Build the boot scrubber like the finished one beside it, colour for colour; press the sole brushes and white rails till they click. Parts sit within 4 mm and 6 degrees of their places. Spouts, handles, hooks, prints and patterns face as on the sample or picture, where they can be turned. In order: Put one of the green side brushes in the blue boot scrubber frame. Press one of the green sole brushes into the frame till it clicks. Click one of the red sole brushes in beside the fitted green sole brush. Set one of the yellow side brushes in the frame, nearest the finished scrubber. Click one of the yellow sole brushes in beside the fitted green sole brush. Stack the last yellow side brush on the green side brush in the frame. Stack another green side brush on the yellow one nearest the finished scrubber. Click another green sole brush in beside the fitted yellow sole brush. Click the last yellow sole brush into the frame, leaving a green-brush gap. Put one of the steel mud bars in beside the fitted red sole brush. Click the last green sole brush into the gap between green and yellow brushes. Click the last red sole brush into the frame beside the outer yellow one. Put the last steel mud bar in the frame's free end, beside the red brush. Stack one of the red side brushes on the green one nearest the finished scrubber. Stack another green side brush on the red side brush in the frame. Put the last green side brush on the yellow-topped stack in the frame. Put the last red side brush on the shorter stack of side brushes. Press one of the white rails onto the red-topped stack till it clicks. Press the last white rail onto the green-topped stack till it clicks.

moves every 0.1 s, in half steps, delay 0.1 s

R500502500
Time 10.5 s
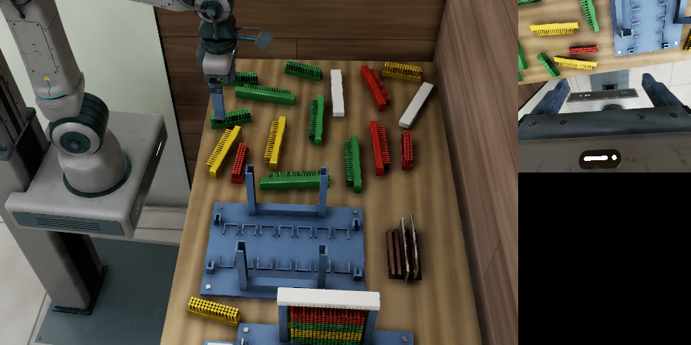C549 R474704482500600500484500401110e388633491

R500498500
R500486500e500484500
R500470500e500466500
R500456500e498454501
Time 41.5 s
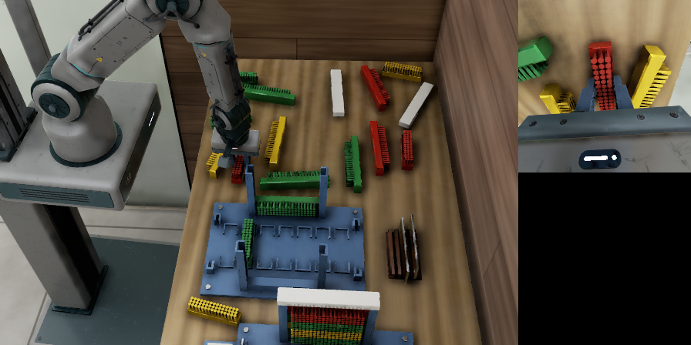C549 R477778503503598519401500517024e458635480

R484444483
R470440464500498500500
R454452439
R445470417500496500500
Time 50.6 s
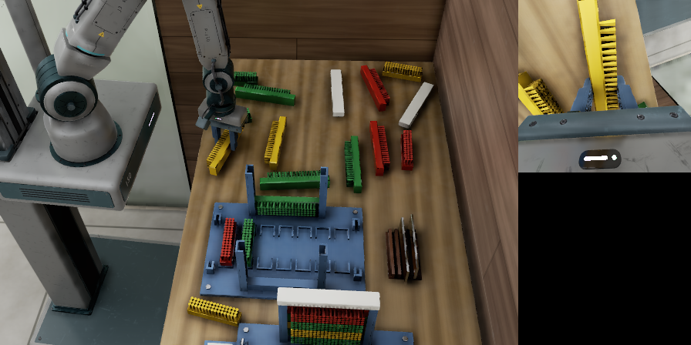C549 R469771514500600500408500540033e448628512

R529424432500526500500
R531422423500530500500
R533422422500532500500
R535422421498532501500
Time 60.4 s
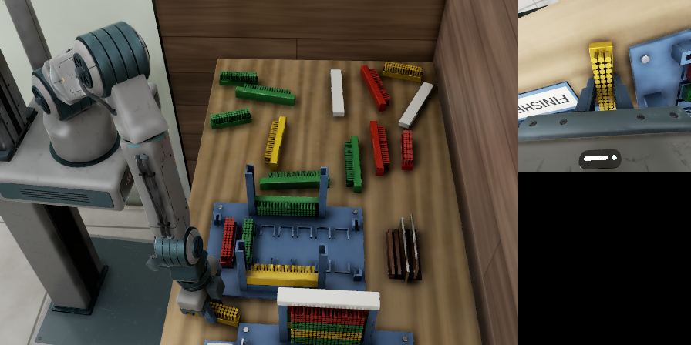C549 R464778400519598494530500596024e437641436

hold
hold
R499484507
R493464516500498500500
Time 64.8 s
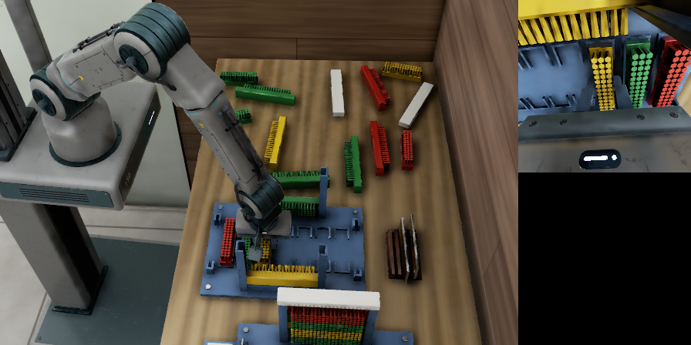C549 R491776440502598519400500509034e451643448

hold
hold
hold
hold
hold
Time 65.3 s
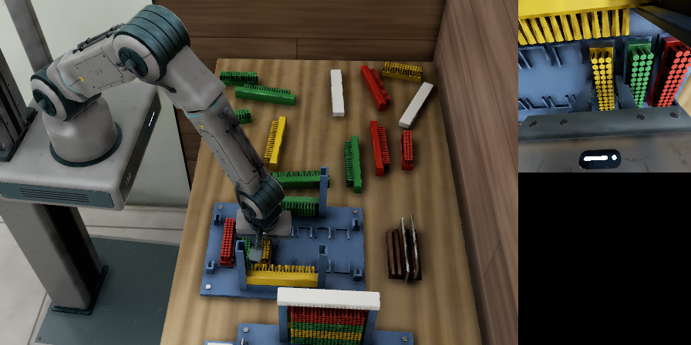C549 R491776440502598519400500508030e451643448

hold
R500482500
R500460500
R502442506
R508438514
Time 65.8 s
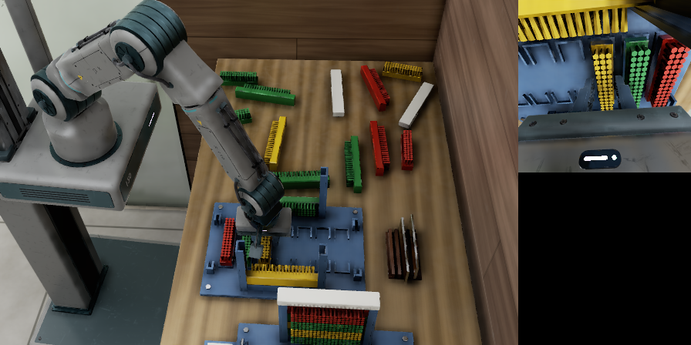C549 R491772440502598519400500508030e449641449

R522446534498502501500
R537458558496504502522
R546472583494504500500
R549480594494502500500
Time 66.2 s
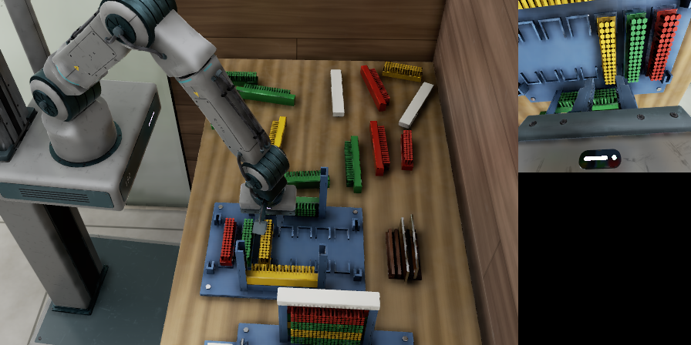C549 R495760446502598518400500510037e447633458

R543486601494502500500
R537492606492504501500
R527500610492504501500
R521504610492504501500
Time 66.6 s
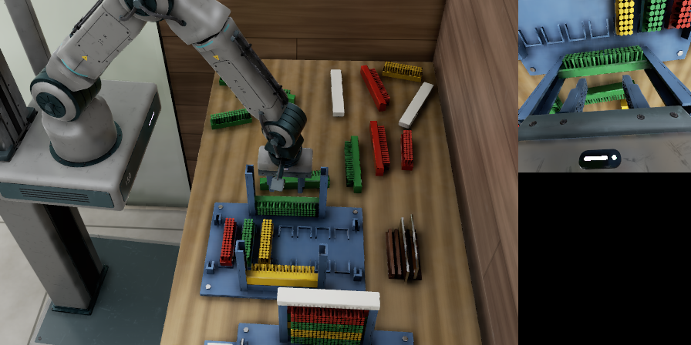C549 R506757469501599512401500512052e452631478

R510508610494504500500
R502510611494504500500
R491512611492504501500e498496574
R484512610492504501500
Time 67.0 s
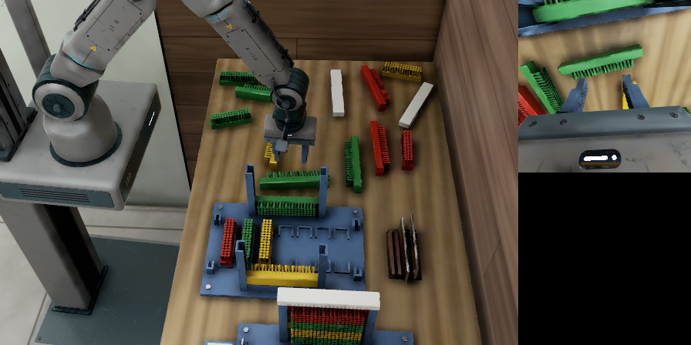C549 R507758492501600507401500515052e454631494

R476510607494502500500
R470510601494502500500
R470512586494502500500
R473516567496502502500
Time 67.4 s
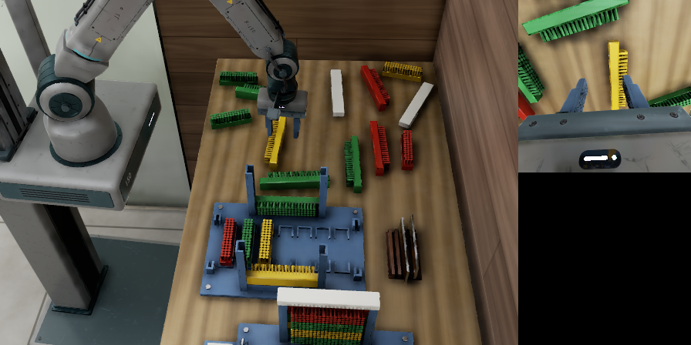C549 R503760514501600502401500517052e452630509

R481520544498502501500
R487522527
R493516514
hold
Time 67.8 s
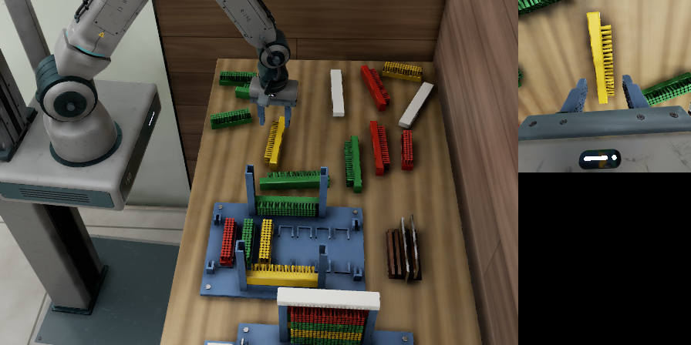C549 R499763522500600500402500518052e452632514

hold
hold
R504520500
R507540501
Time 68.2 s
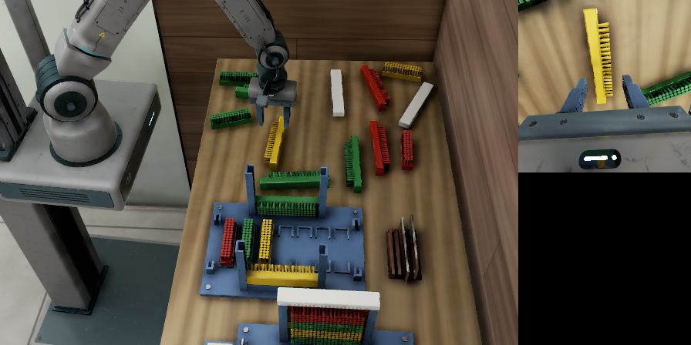C549 R499765523500600500402500518052e453633514

R507558501
R504562500
R500552500
R500538500
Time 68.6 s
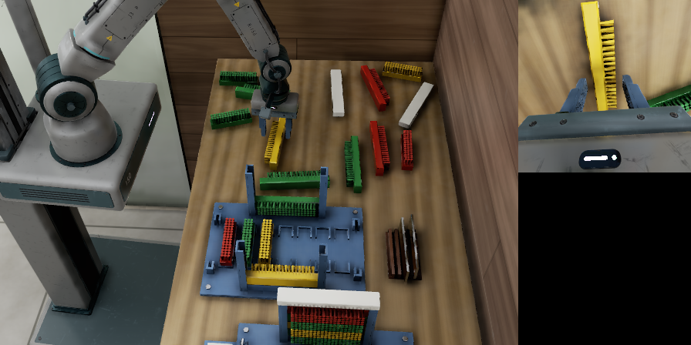C549 R500776523500600500402500518052e460640516

R500524500
hold
hold
R499502498
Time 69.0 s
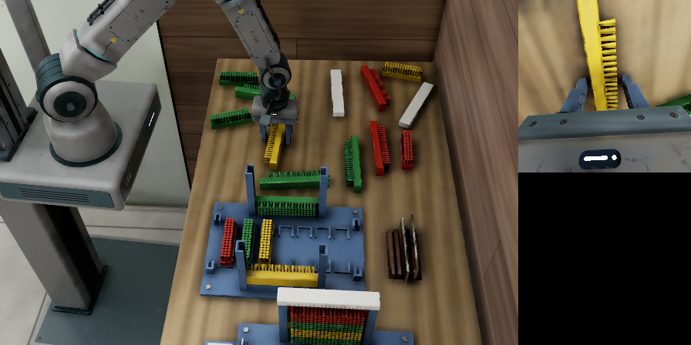C549 R500779523500600500402500518052e461642517

R499504498498500501460
R500504500498500501460
R501502502500500500460
R500502500
hold
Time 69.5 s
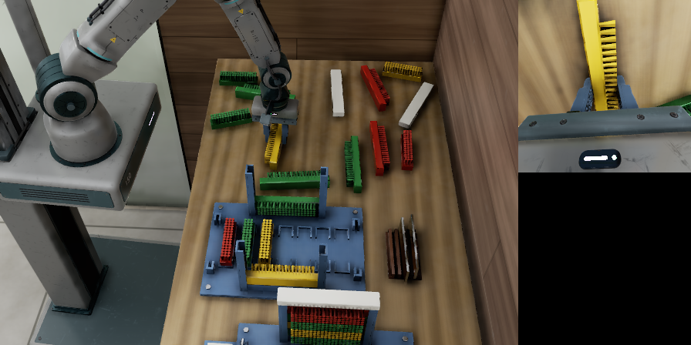C549 R500779523500600500402500518033e461643517

hold
hold
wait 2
R500482496500498500500
R500462489500492500500
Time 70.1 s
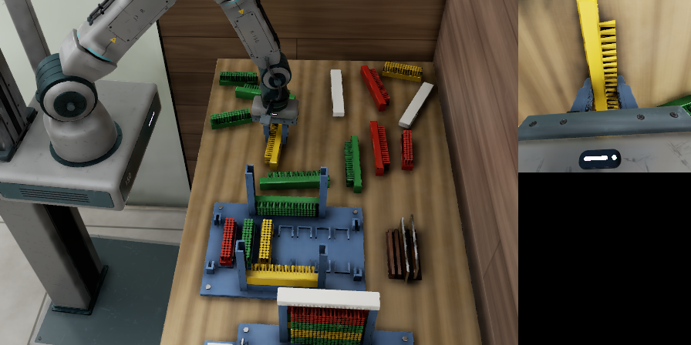C549 R500779523500600500402500518033e461642517

R500444474500476500500
R500438457500462500500
R501438444500450500500
R500444437501444502500
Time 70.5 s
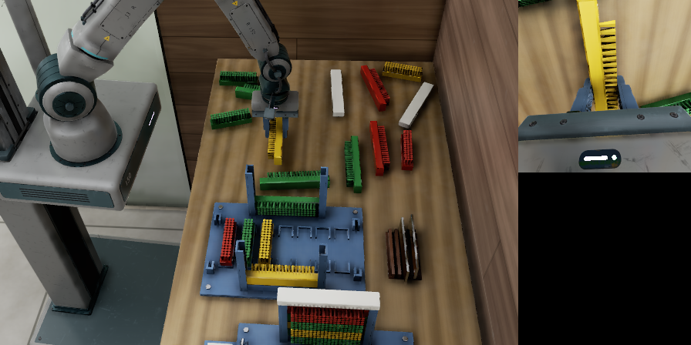C549 R500767517500600500400500499033e454633508

R499448434501440502500
R501450433500440500500
R501450433500440500500e463468431
R501450433500440500500
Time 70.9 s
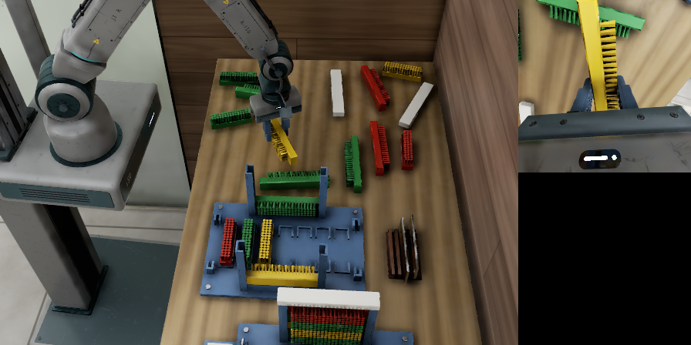C549 R500756503500600500410500457033e448626494

R501450433500440500500
R499450434500440500500
R500450435500440500500
R502450435500440500500
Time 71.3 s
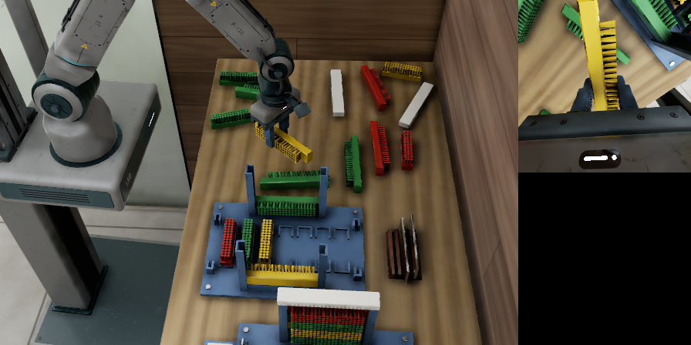C549 R500745489500600500436500423033e441621483

R502454435500440500500
R500462437500444500500
R500476446500452500500
R500488457500460500500
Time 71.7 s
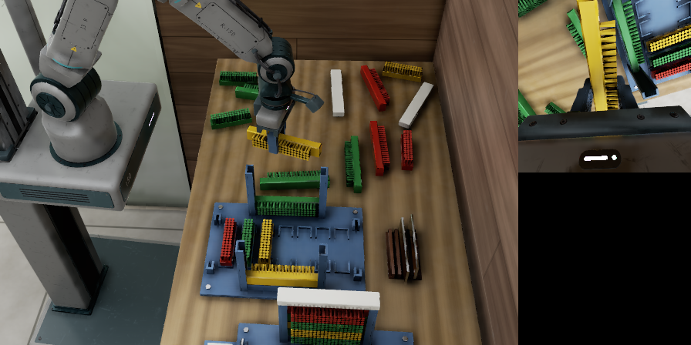C549 R500736476500600500471500404033e435619476

R500498468500470500500
R500500478500478500500
R500502489
hold
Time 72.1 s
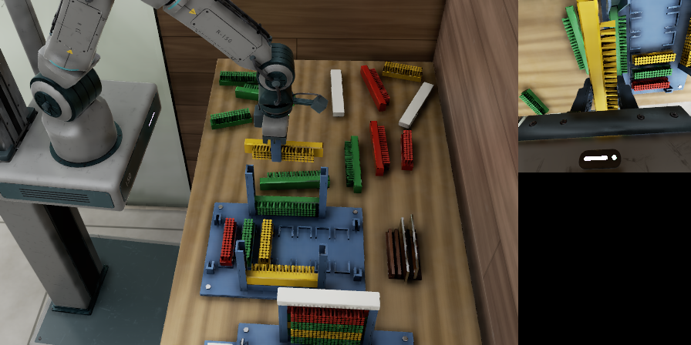C549 R500735470500600500490500401033e434619473

R500502500500500500500
hold
R500502496
R504504479
R506506461
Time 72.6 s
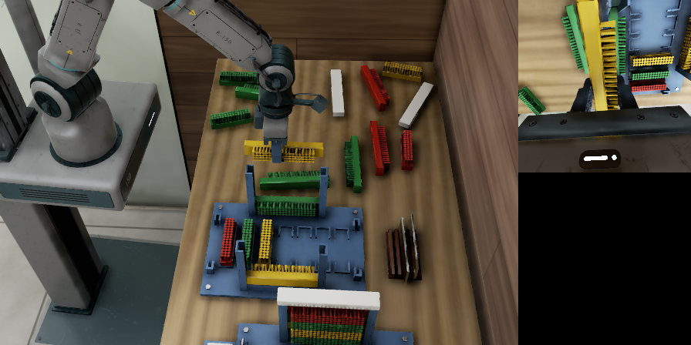C549 R500735469500600500492500400033e434620472

R506510457
R505512465
R503514481
R501516493
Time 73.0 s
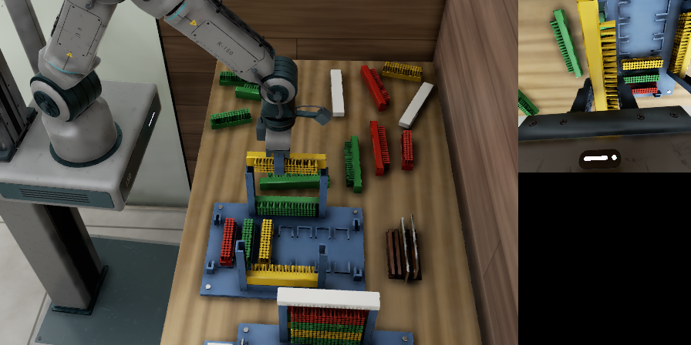C549 R501736462500600500491500400033e436621469

R499516498
R500516500
R500516500
R500516500
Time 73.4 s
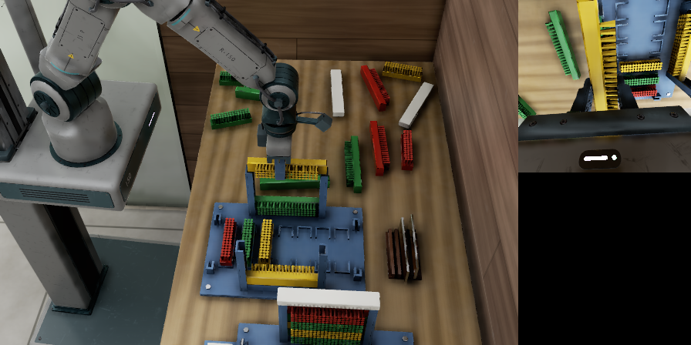C549 R501739461501600500491500400033e437622468

hold
hold
hold
R498510501
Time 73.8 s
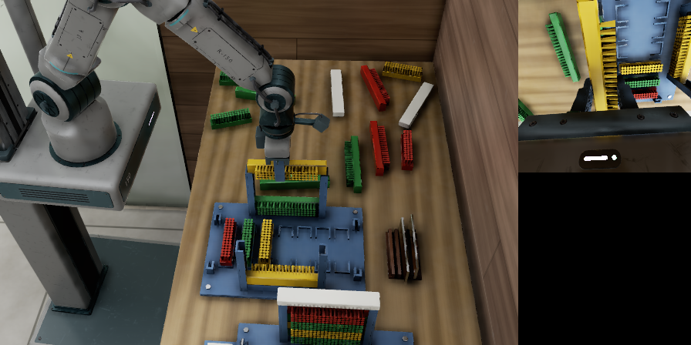C549 R501740461503600500491500400033e437622468

R496508502
R496510500
R500510500
hold
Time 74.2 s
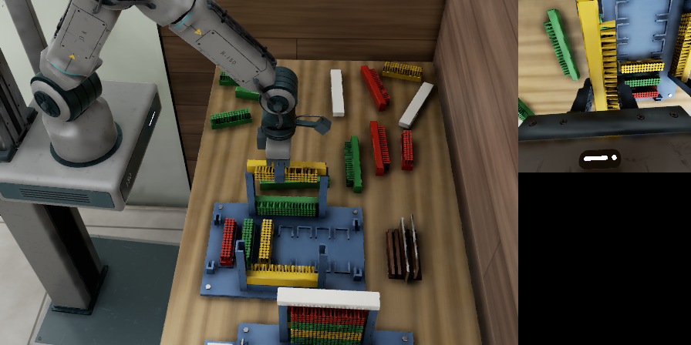C549 R501741461500600500491500400033e438623468

hold
hold
R500518500
R500538500
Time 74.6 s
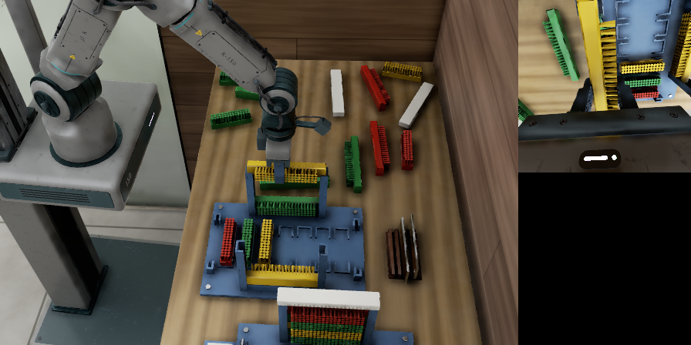C549 R501742461500600500491500400033e439623468

R500558500
R500568500
R497570499
R500564500
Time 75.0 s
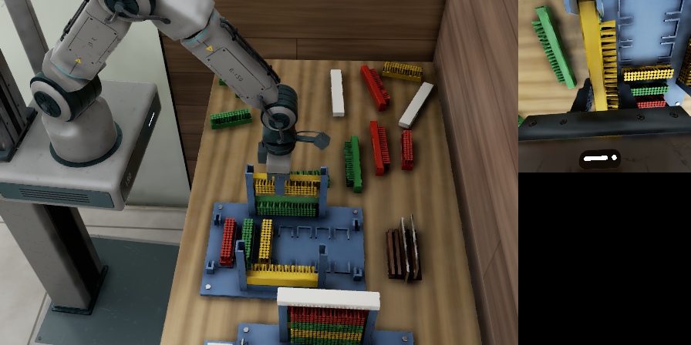C549 R501755461500600500491500400033e446629466

R500552500
R500540500
R498524501
R500512500500500500510
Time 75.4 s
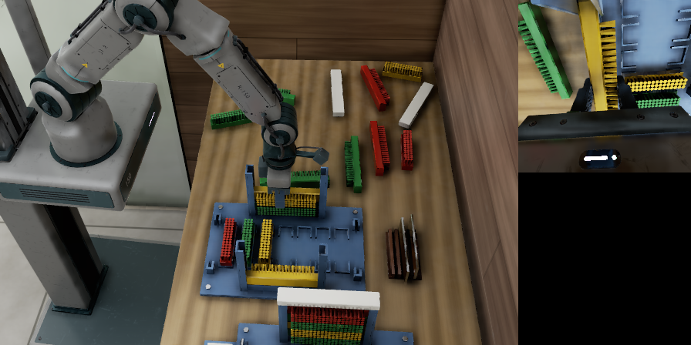C549 R501763461500600500492500400033e451634465

R500506500500500500509
hold
hold
hold
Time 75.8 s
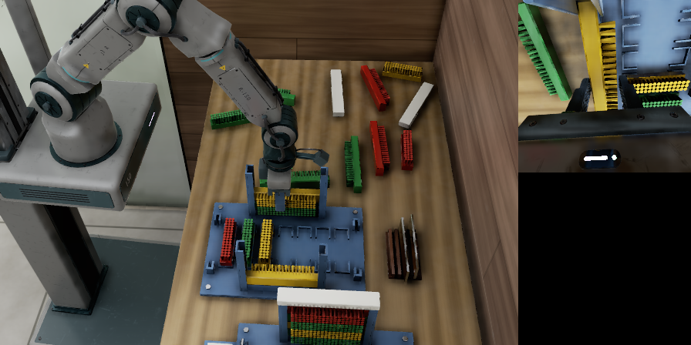C549 R501764461500600500492500400042e451634465

hold
R500482500
R498462501
R498444505
R499442513e461466509
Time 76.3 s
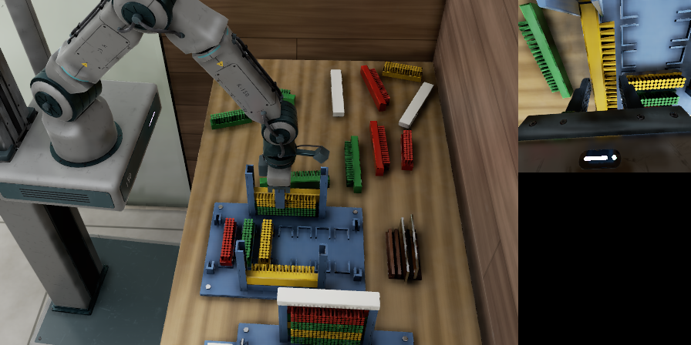C549 R500759461500600500491500400042e447630466

R497458540500502500500
R493480568500504500510
R490498593501504502500
R489506601500506500500
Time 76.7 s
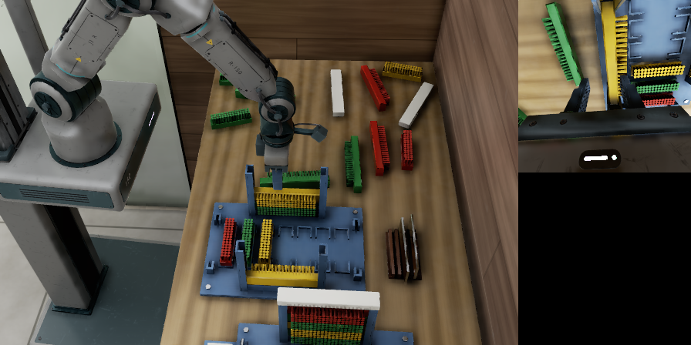C549 R500751471500600500490500401052e444626472

R486514605500506500500
R487514607500506500500
R488514609
R490512608500504500500
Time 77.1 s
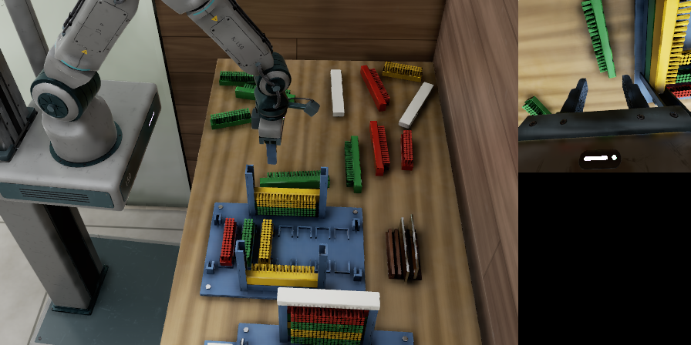C549 R497753493500600500486500401052e446625485

R489512606500506500500
R487512607500506500500
R487514607500506500500
R487514607500506500500
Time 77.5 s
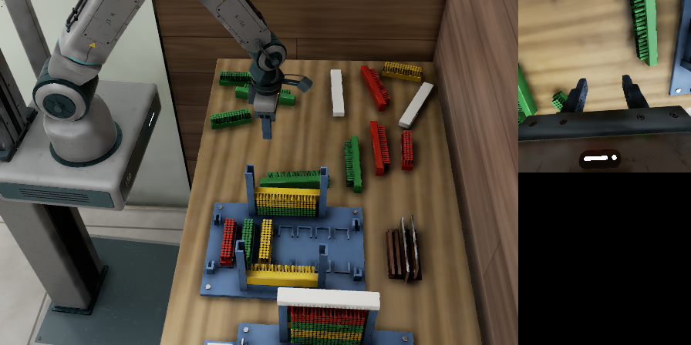C549 R495755515500600500482500402052e448626498

R489514606
R489512606500504500500e507514553
R487512607500506500500e507516553
R489512606502506499500e504516557
